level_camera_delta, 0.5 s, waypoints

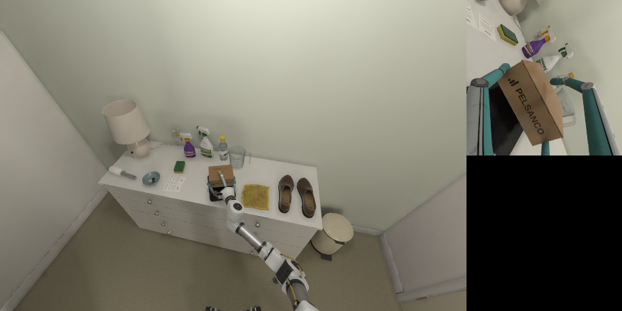R -90 937 734, -34 16 92, 79 -49 38, 132, tips 0 -89 201, 19 10 199, -90 56 195. Base. Head 0 46. Camera 997, 0 72 70, 100 0 0

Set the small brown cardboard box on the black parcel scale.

R492555506500498500485t500512503i500501500m513486507 B500500500 E499500
